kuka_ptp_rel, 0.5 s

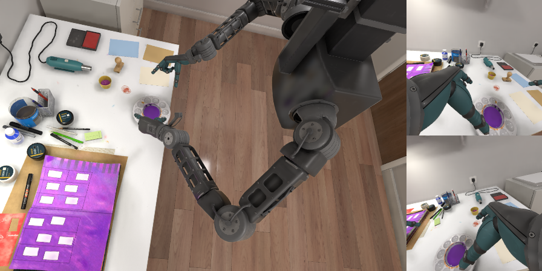R joints 6 56 -47 121 -5 -40 117, 463 -162 162, 29 62 -73, 91 -42 1, 72, tips 15 -12 123, 15 106 124, 6 43 74, -10 40 66. L joints 42 46 -79 105 -164 28 -80, 501 38 155, 1 -67 -74, -100 -1 0, 72, tips 15 12 123, 15 -106 124, 6 -43 74, -10 -40 66. Torso joints 523. Base. Camera 466 562 1173, -17 -42 -89, -98 -5 21

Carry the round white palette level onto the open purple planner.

R: PTP_REL {A1 -0.18, A2 -0.49, A3 -0.13, A4 -0.92, A5 -0.62, A6 0.63, A7 0.15}
R: GRIP(71.5)
L: PTP_REL {A1 -0.41, A2 -0.42, A3 0.00, A4 -0.81, A5 -0.56, A6 -0.49, A7 0.13}
L: GRIP(71.5)
SET_torso({t1 -46.6})
